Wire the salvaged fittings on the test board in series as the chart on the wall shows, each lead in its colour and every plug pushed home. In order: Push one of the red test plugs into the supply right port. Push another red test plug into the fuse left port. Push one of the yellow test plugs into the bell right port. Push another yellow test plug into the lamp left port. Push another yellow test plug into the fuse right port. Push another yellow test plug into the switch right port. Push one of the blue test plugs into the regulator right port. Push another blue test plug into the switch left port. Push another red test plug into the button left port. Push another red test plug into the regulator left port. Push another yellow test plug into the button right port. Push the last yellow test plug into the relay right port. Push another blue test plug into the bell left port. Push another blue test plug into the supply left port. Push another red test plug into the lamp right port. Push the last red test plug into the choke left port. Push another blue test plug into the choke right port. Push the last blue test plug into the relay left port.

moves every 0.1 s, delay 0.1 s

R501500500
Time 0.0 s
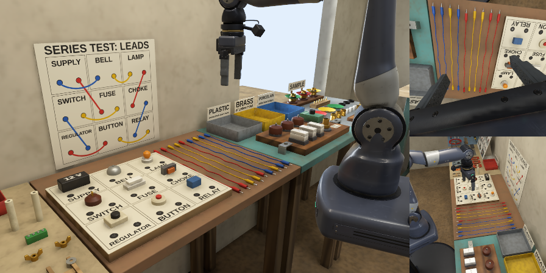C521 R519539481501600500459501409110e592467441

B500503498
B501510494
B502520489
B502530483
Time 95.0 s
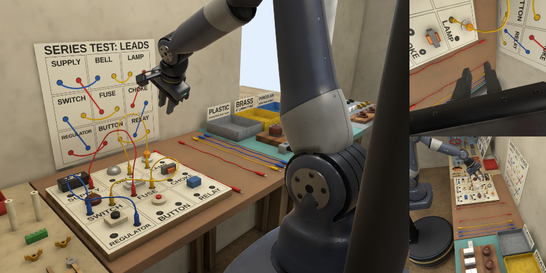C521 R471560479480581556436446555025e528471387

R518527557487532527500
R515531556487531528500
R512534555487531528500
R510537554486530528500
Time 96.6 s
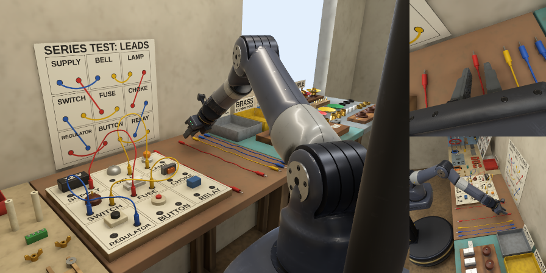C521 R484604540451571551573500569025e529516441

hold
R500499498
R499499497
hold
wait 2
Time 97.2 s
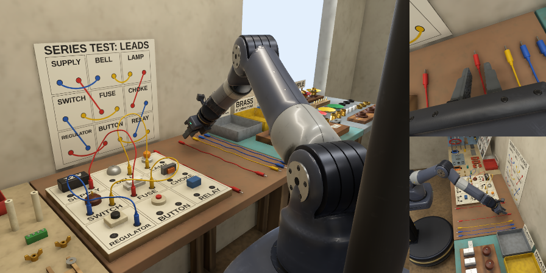C521 R484604540451571551573500569025e528516441

R493507505
R485515510
R484518510
R489514509
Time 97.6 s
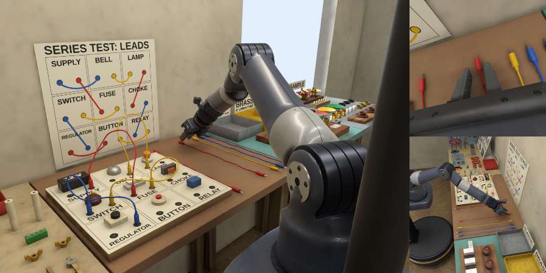C521 R479609543451571551572500569025e527521442

R494510506
R496506503
R498502501
hold
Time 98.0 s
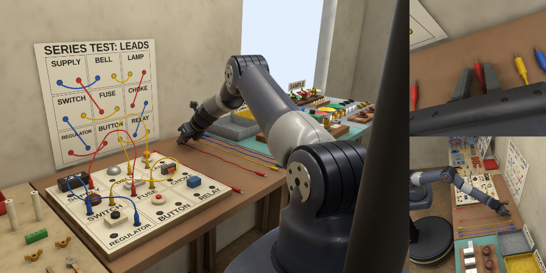C521 R477613545451571551573500569025e525528445

hold
R501498499501500500476
hold
R500499499500500500500
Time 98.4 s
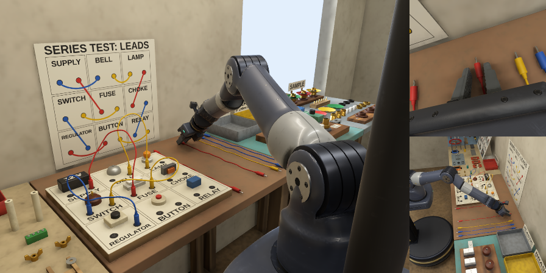C521 R477613545451571551572500569019e524528445

hold
hold
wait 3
R501495499500499499500
R501488497501498497500
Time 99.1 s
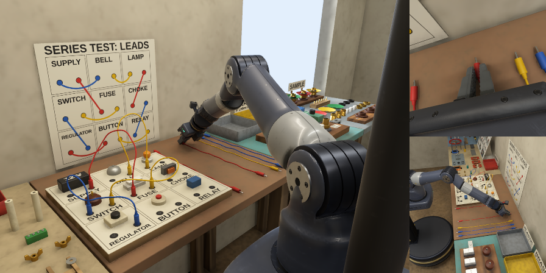C521 R477613545452571551573500569010e524528445

R501475493503495492500
R502465488504491485500
R505456479505487476500
R508451471506484469500
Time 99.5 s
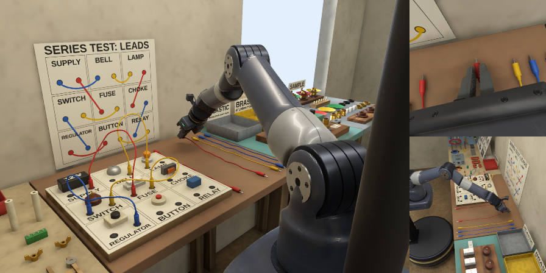C521 R477603543457575550566488574010e524520441

R511449464508483464500
R514451458510483461500
R513452453511483460500
R512455449512483460500
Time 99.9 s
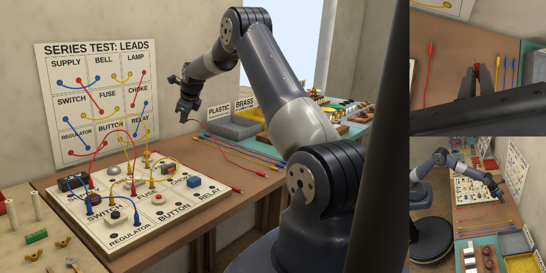C521 R481582528485584552530454583010e520498426

R510459446514481462500
R507464444514478465500
R503470440514476467500
R500477438513475470500
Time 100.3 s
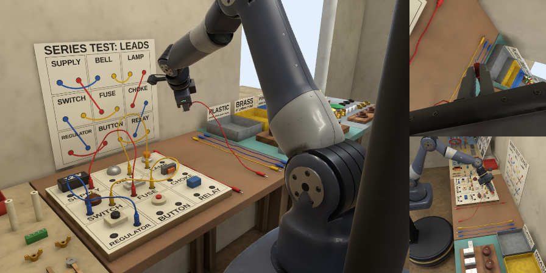C521 R484564505513572568473437573010e519481404

R497484435512473474500
R495491434509472478500
R493499433506473482500
R492506432504475485500
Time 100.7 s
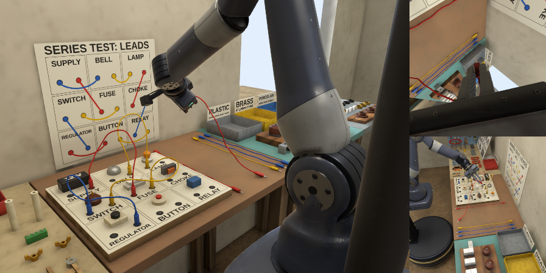C521 R482557478507554584426447541010e525471383

R491514432501477488500
R491521434497480490500
R491527435495481490500
R491533439495482489500
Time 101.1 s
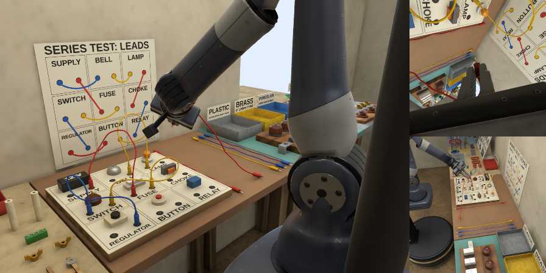C521 R478562448488553584408462511010e533467370

R490540443494483487500
R491545448494484486500
R492548456494486485500
R494549465495489484500
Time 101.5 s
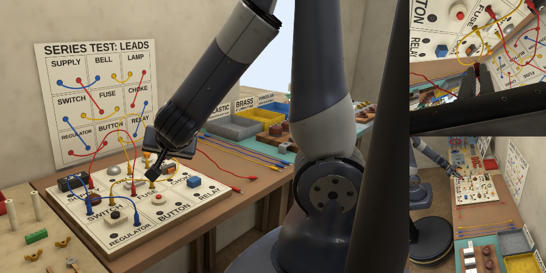C521 R473577424478562576403479489010e527468367

R497544477496492486500
R499534487497495490500
R500523495498498494500
R500513499499500496500
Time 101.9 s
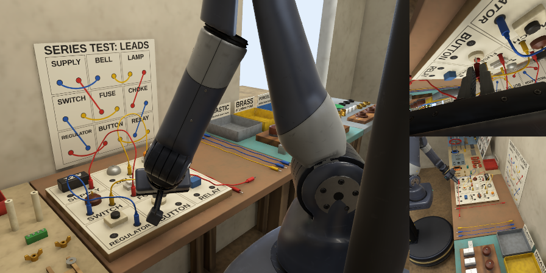C521 R471596413482570569403498477010e508474368

R501505500
hold
hold
hold
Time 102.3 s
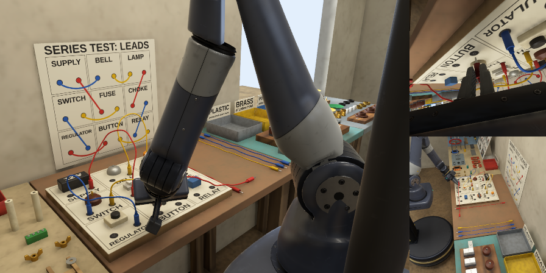C521 R471599412485571569403501477010e504477368

hold
R501500502
hold
hold
hold
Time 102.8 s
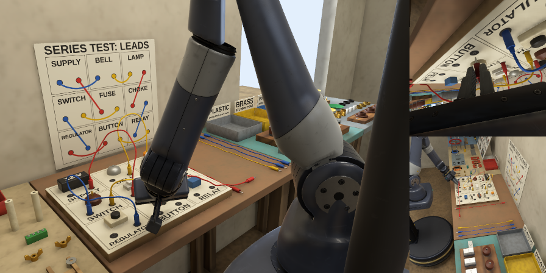C521 R471599413485571569403501477010e504477368

R501502500
R501505500501500500500
R501506500
R501505500
R501505500
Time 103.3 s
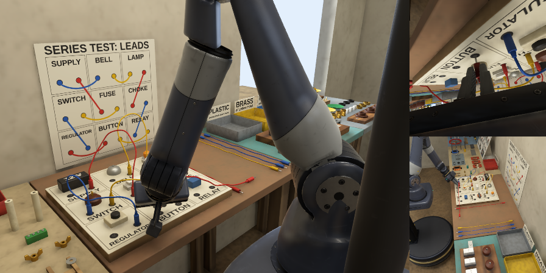C521 R471601413485571569403501477010e502478368

R501505501
R501507501
R501509501
R501509501
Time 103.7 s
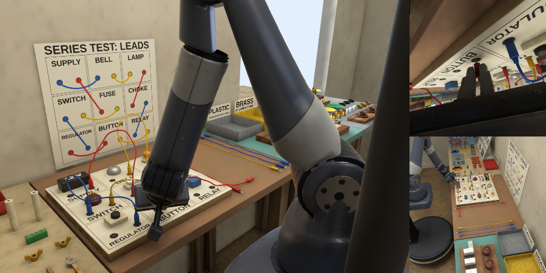C521 R471604413484571569403501477010e499480369

R501509501
hold
hold
R501502501
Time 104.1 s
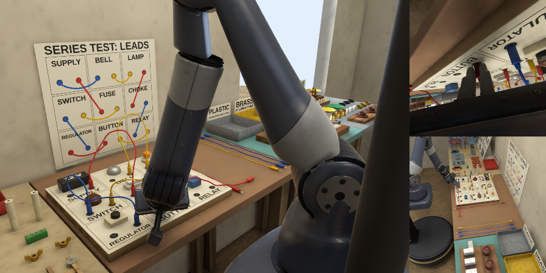C521 R471605413484569570403501477010e497481369

R501498501
hold
hold
hold
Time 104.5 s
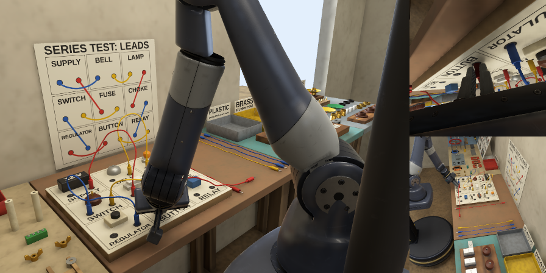C521 R471605413485571569403501477010e498481369

hold
hold
hold
hold
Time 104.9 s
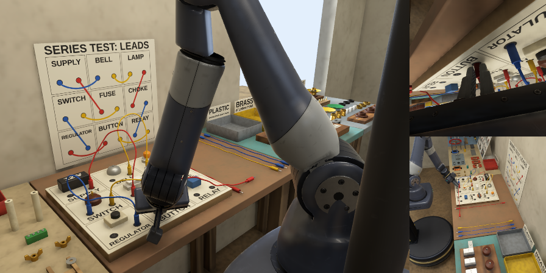C521 R471605413485571569403501477010e498481369

hold
hold
hold
hold
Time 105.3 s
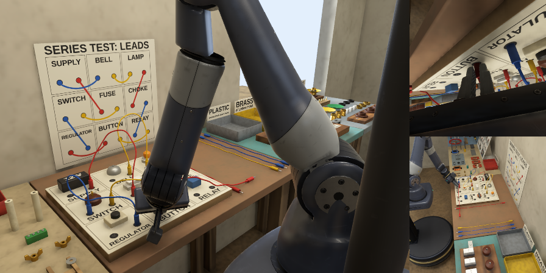C521 R471605413485571569403501477010e498481369

hold
hold
hold
hold
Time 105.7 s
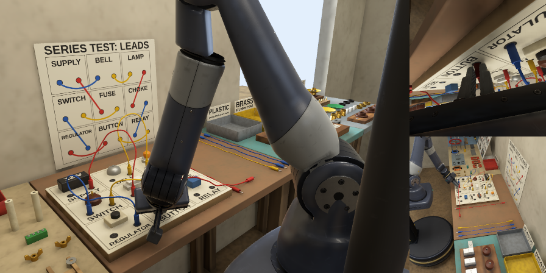C521 R471605413485571569403501477010e498481369

hold
hold
hold
hold
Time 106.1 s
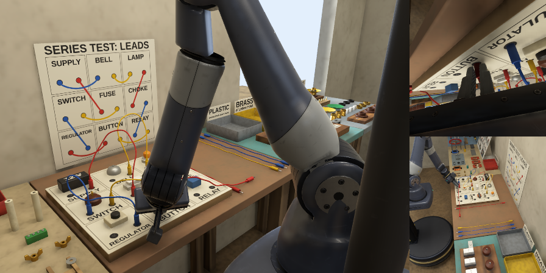C521 R471605413485571569403501477010e498481369

hold
R501500500
R501501500501500500514
hold
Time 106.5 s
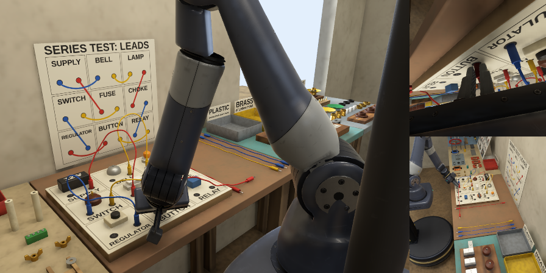C521 R471605413485571569403501477010e498481369

hold
R501501501
R501499500
R502494497
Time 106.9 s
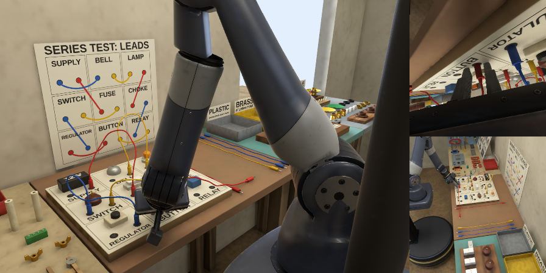C521 R471606413485570569403502477024e497481369

R503488492
R504479484
R505471476
R507463467501500500500
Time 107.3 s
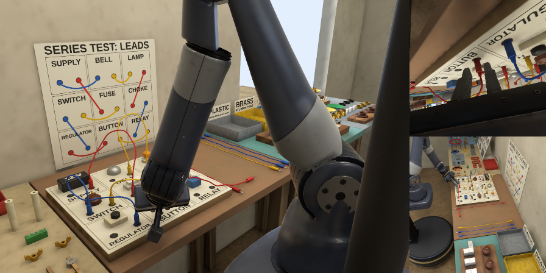C521 R472600409485570569403502477024e503477366

R510457463501499500500
R514457469500496497500
R517460481501493493500
R519465502502489487500
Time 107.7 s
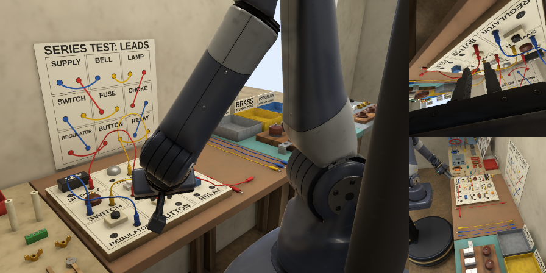C521 R475583394483570570403503474024e526468358

R521470521504486481500
R523476537506485476500
R525481546506484472500
R528488549505484469500
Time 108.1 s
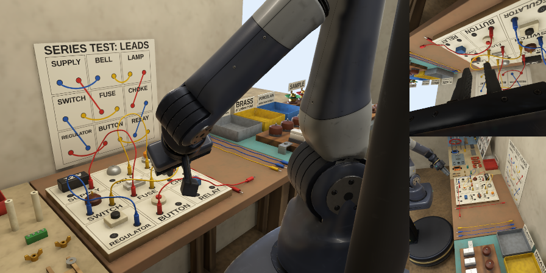C521 R484570401488570570415529457024e547465361

R530493550504484465500
R529499548501484462500
R530505547497484460500
R530511544492483459500
